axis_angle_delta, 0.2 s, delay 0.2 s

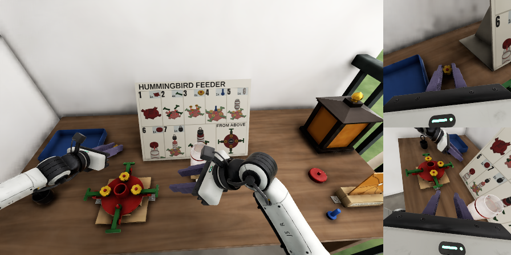R 422 14 857, 35 64 -69, 88 -47 0, 44. L 636 275 778, 77 -29 -57, -36 -93 0, 29. Base. Head -4 44. Camera 152 -6 1339, 72 -5 -69, -7 -100 0

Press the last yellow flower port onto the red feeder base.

right position: -0.3 -10.3 -0.2; rotation: 0.05 -0.04 -1.00 15.1
left position: -2.5 -0.8 4.4; rotation: 0.01 -0.03 -1.00 1.9; gripper: 1.9
base: 0.0 0.0 0.0
head: 0.1 0.0
